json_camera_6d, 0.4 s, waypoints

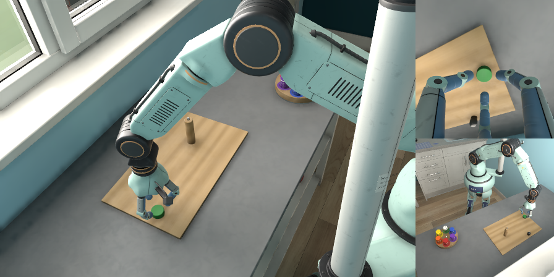R -136 168 957, 5 69 72, -99 13 -5, 46, tips 0 -31 146, 27 16 147, -27 15 146. Base. Camera 854, -6 -69 -72
{"arm": {"position": [-0.136, 0.168, 0.957], "rotation": [0.131, 0.713, -0.688, -0.990, 0.132, -0.052], "gripper": 0.046, "thumb": [0.000, -0.031, 0.146], "index": [0.027, 0.016, 0.147], "middle": [-0.027, 0.015, 0.146]}, "base": [0.000, 0.000, 0.000]}

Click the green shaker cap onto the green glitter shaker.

{"arm": {"position": [-0.133, 0.187, 0.979], "rotation": [0.140, 0.712, -0.688, -0.989, 0.138, -0.058], "gripper": 0.046, "thumb": [0.000, -0.031, 0.146], "index": [0.026, 0.016, 0.147], "middle": [-0.027, 0.015, 0.146]}, "base": [0.000, 0.000, 0.000]}
